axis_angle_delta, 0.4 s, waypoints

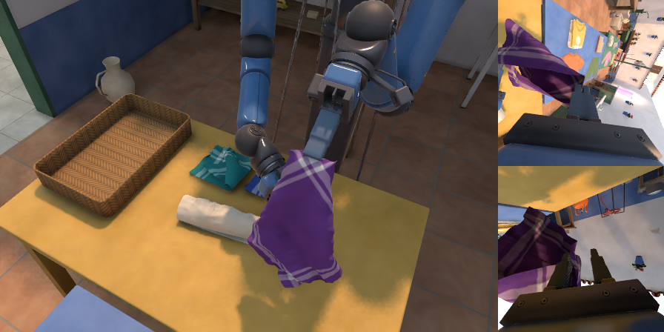R 513 138 182, 44 87 -23, -89 46 0, 37. L 567 133 418, 84 0 -54, 54 1 84, 2. Base. Camera 974 233 810, -61 -32 -72, -48 88 2

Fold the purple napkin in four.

right position: 0.0 0.0 0.0; gripper: 1.6
left position: 0.0 0.0 0.0; rotation: 0.08 -1.00 0.03 0.1; gripper: 0.1
base: 0.0 0.0 0.0
